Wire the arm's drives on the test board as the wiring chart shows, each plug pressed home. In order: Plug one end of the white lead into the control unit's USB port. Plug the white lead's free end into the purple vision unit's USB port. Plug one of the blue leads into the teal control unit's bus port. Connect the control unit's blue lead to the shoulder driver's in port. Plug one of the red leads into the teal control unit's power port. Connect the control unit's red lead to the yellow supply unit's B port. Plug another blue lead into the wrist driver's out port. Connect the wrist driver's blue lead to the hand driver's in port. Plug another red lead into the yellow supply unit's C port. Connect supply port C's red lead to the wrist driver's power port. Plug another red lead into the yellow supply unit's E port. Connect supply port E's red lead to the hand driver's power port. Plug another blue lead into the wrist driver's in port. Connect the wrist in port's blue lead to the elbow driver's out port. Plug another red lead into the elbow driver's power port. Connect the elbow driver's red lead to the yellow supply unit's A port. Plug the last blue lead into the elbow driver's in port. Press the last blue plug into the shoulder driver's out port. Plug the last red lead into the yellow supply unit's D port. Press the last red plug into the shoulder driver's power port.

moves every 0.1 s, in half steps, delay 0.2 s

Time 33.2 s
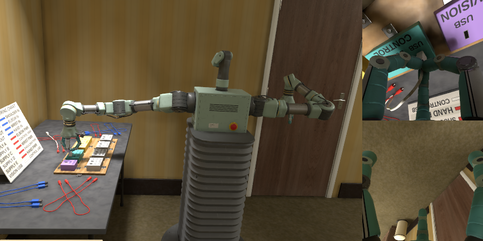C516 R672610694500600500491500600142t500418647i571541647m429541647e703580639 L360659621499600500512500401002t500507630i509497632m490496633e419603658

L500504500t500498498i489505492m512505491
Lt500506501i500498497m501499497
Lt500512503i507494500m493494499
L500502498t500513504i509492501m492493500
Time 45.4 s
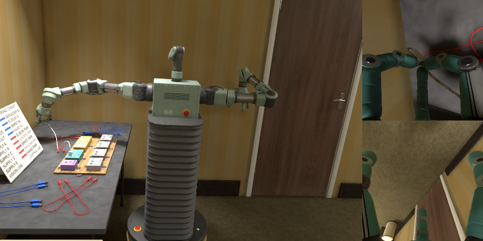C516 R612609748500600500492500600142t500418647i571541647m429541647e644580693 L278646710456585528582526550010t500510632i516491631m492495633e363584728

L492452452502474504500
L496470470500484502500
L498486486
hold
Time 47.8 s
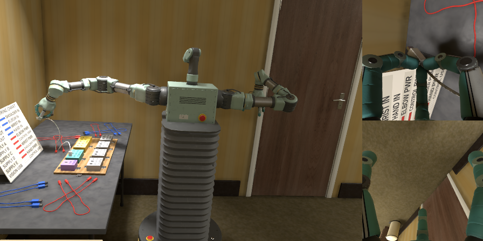C516 R637609725500600500491500600142t500418647i571541647m429541647e668580670 L299630671448584516566527570007t500509633i513492630m493494633e386577702

Li498501499m507506495 B483485501
Lt500494496m508506494
hold
Li498501499
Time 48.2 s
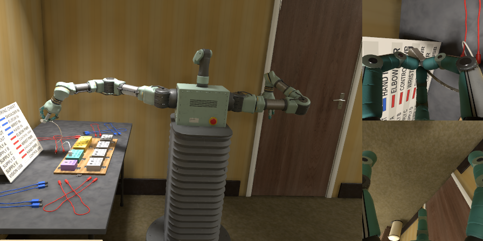C516 R648610714500600500491500600142t500418647i571541647m429541647e679580660 L311629659448584516565527570006t500509633i513492630m493494633e398577691

hold
hold
hold
hold
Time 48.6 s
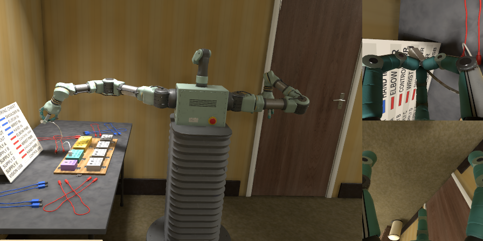C516 R647609716500600499491501600142t500418647i571541647m429541647e680580660 L310631660448584515566527570006t500509633i512493630m493494633e398577691

hold
hold
L514498484488516502500
L528498466474532506500
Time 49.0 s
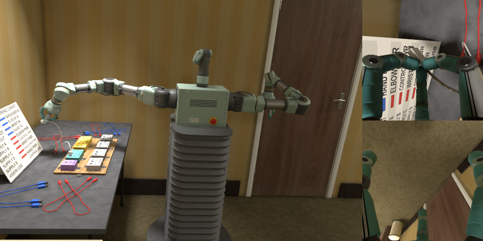C516 R648609715500600500491500600142t500418647i571541647m429541647e680580660 L311630659448584516566527570006t500509633i512493630m493494633e398577691

L540496452466542508500
L540496452464546508500
L540496454464546506500
L538498454464546504500
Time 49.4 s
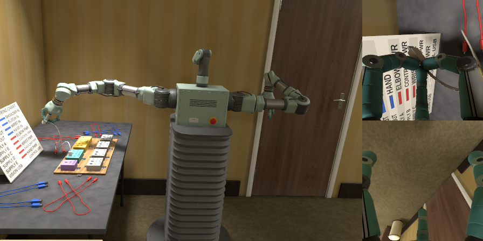C516 R647609715500600500491500600142t500418647i571541647m429541647e680580660 L314630655448584513574538555006t500509633i512493629m493494633e398579692

L540498454464544504500
L540498452464544504500
L540498454464544504500
L538498454464546502500
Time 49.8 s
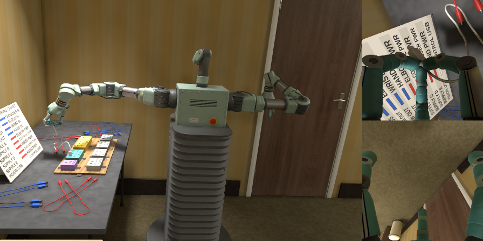C516 R648609715500600500491500600142t500418647i571541647m429541647e680580660 L321630646448585509584550521006t500509633i512493629m493494633e399583693

L538498454462546502500
L540498454462546500500
L540498454464544500500
L540498454464544500500
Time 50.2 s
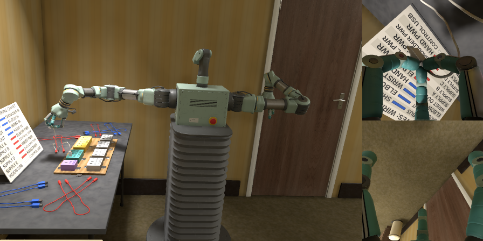C516 R648609715500600500491500600142t500418647i571541647m429541647e680580660 L328630638448585504584552484005t500509633i512493629m493494633e398588692

L538498452464544500500
L538498454464546498500
L540498454464546498500
L540498454464546498500
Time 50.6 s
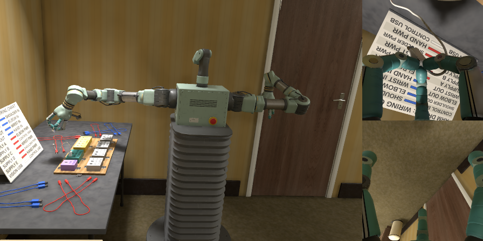C516 R648609715500600500491500600142t500418647i571541647m429541647e680580660 L335630629447585499574545450005t500509633i512493629m493494633e398593690

L540498454464544496500
L538500454464544496500
L538500454462544494500
L538502452462546494500
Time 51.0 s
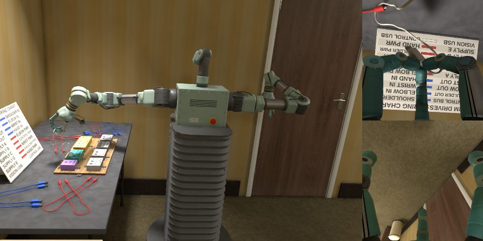C516 R648609715500600500491500600142t500418647i571541647m429541647e680580660 L342630621447585494555529422005t500509633i511493629m493494633e397598687

L538504454464546494500
L538512456464544494500e502540472
L536520458464544494500e506548474
L532528462464544492500
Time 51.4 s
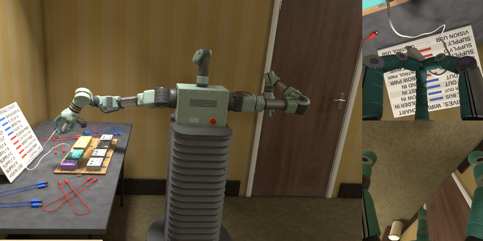C516 R648609715500600500491500600142t500418647i571541647m429541647e680580660 L349631612448585489530507405004t500509633i511493629m493494633e397604682

L528538468464544492500
L524546474464544490500t500494496i499501500m508507494
L518552480464544490500
L512554486466542490500
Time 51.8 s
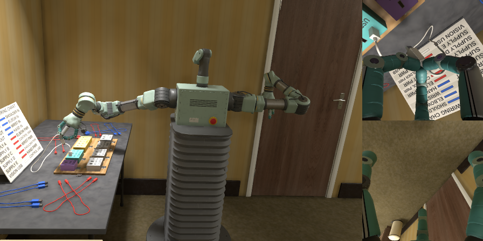C516 R648609715500600500491500600142t500418647i571541647m429541647e680580660 L355636605448584485502484401004t500509633i511494629m494494633e398613677

L506560492476528494500
L504558496
L502542498
hold
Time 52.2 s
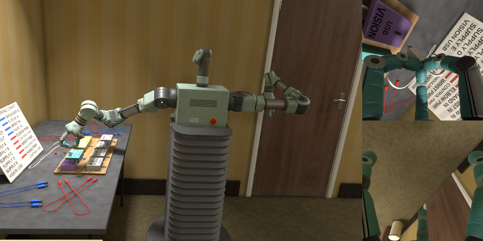C516 R648609715500600500491500600142t500418647i571541647m429541647e680580660 L358646603448583481476464410004t500509633i511494629m494494633e404626676

hold
hold
hold
hold
L498498498
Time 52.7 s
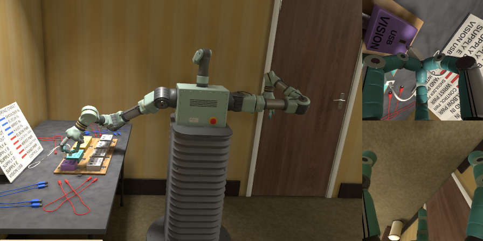C516 R648609715500600500491500600142t500418647i571541647m429541647e680580660 L358652602448583480476463410004t500509633i510494629m494494633e406630676

hold
L498498498
hold
hold
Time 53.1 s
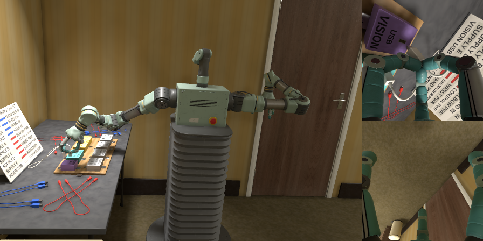C516 R648609715500600500491500600142t500418647i571541647m429541647e680580660 L358652602448583480476463410003t500509633i510494629m494494633e406630676

L504508498502504496500
L506518498504506494500
L506520496504506494500
L504516496502504496500
L502510498
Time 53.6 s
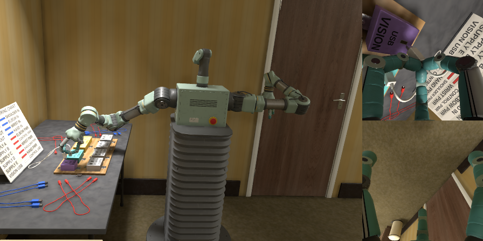C516 R648609715500600500491500600142t500418647i571541647m429541647e680580660 L358653602449584482473464410003t500509633i510495629m494494633e406630675

L498510500
L496508502
L496506502
L498504502
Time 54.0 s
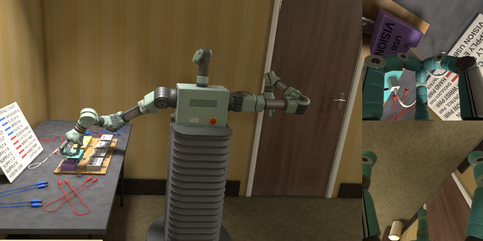C516 R648609715500600500491500600142t500418647i571541647m429541647e680580660 L358656602450585484471466411003t500509633i510495629m494494633e406630674

L498504502
L496508502t500493496i499500500m509508493
L496508500502500500500t500494496i500500501m508507494
L502504496512500500500
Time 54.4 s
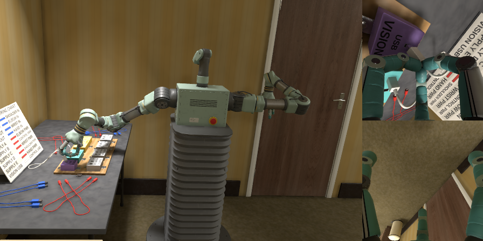C516 R648609715500600500491500600142t500418647i571541647m429541647e680580660 L358657603450585483471466411003t500509633i510495628m494494633e407631675

L510500490522500502500t500493496i499500501m509508493
L514500488524500502500t500492495i499500500m510508492
L516500490522500502500t500491494i498501499m511509491
L518502494516500500500i498501499
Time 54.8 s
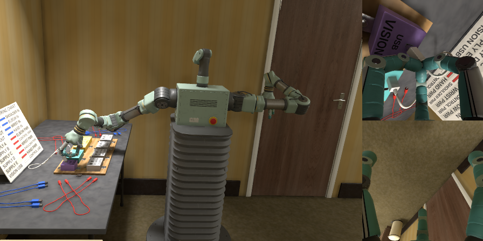C516 R648610715500600500491500600142t500418647i571541647m429541647e680580660 L358657603450586488471471409003t500509633i509495628m494494634e405628673

R500498498 L518504496512500496500
L512506498506500486500
L506508500504502476500
L500510500502502468500
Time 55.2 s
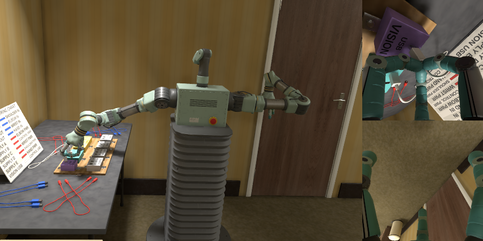C516 R648609715500600500491500600142t500418647i571541647m429541647e680580660 L360657602449586497472480406002t500508633i508495628m494493634e400622670

L500510500502500464500
L500510498502500462500
L500508498502500464500
L500506498502500464500
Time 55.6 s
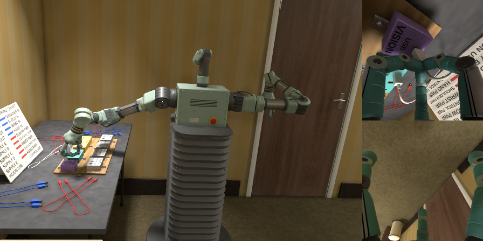C516 R648610715500600500491500600142t500418647i571541647m429541647e680580660 L361657602463593499469486406002t500508633i508496628m493493634e399620668

L500504500502500464500
L500504500502500464500
L498504498502500468500
L500504498500500478500
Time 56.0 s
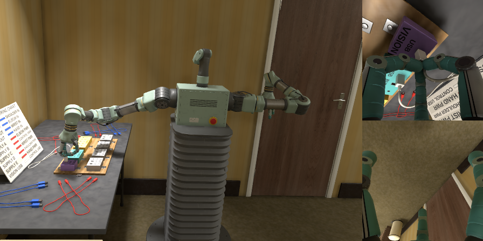C516 R648610715500600500491500600142t500418647i571541647m429541647e680580660 L361657602484599500467494406002t500508633i508496628m494492634e396617664

L500504498500500488500
hold
hold
hold
